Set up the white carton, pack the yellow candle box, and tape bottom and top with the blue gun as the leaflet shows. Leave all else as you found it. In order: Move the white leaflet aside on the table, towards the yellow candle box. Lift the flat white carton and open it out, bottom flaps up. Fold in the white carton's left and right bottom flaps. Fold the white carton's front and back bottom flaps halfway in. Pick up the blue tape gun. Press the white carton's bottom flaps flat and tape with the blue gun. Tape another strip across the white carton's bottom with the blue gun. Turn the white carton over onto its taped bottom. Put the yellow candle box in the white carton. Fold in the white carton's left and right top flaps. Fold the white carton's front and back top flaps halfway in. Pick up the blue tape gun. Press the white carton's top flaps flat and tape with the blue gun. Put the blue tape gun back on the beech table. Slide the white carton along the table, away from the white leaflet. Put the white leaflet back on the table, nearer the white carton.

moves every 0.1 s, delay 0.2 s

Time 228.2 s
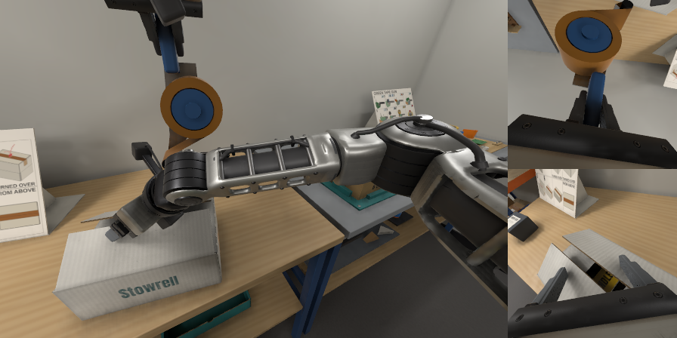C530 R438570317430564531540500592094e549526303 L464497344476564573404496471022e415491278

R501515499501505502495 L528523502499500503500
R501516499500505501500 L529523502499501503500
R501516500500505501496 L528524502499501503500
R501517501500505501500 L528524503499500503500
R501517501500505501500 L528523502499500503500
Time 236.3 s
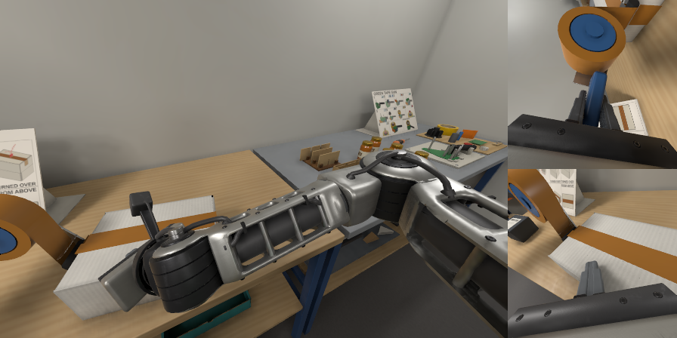C530 R443578301429556543552500585000e549538304 L367558301536519591470595492024e388575198

hold
hold
hold
L503501502
L503504502
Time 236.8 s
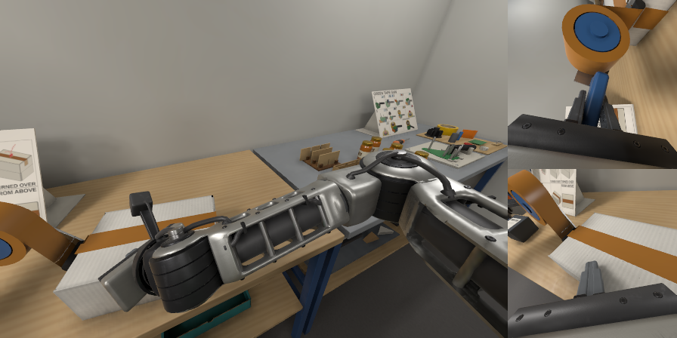C530 R443578301429556543552500585000e549538304 L365561300538513592480598494024e389577199

L504507502
L504508502
L504509502
L504510502
L504510501
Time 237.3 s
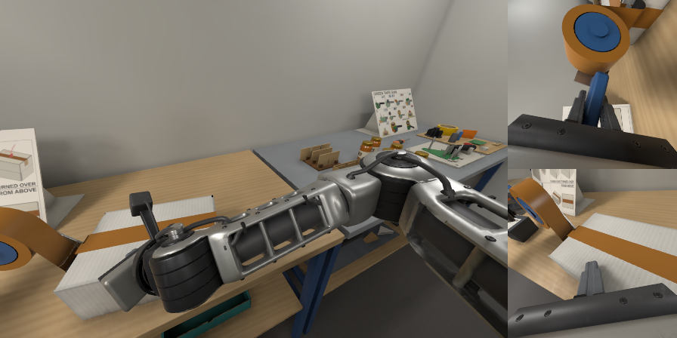C530 R443578301429556543552500585000e549538304 L365565300538513592480598494024e390579199

L505507502500501497500
L510495504499501503500
L516482505497501509500
L520476506496501512500
L520477506496501512500
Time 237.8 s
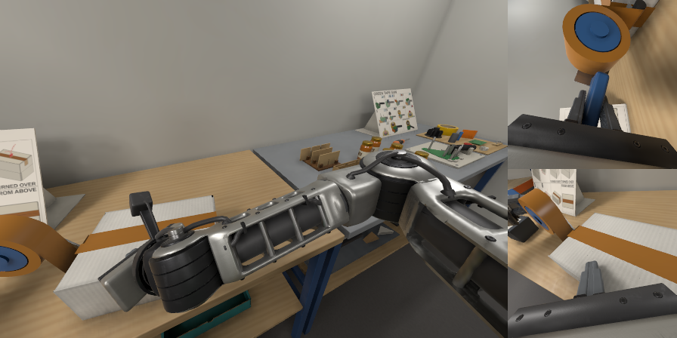C530 R443578301429556543552500585000e549538304 L367568301536517592474596493025e392579198

L520479506496501512500
L519480506496501512500
L519482506496501512500
L517484506496501512500
L517484505496501513500
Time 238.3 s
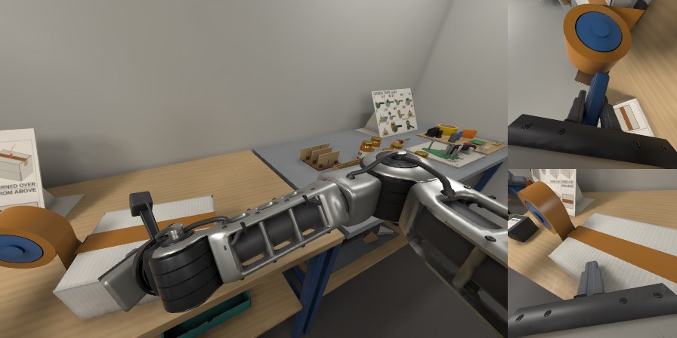C530 R443578301429556543552500585000e548538304 L376557303529535589448584484025e386570195

L518484506496500513500
L520484506496500514500
L520485506497501513500e489486512
L512491504498501507500
L502497502
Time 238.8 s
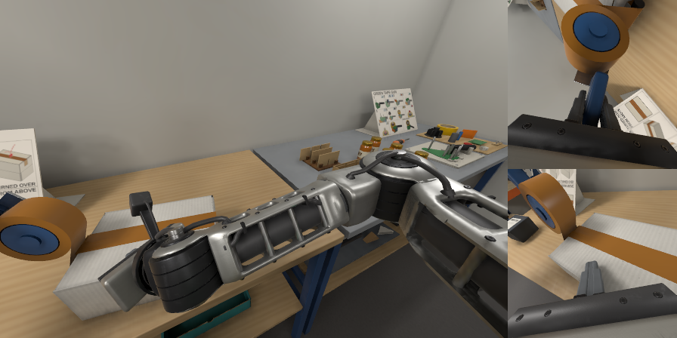C530 R443578301429556543552500585000e548538304 L386549306518549585427565478024e381560197

L487501497501500496500
L475501494501500495500
L480488495501500498500
L492473498500500501490
L499462500499500501490e489487519
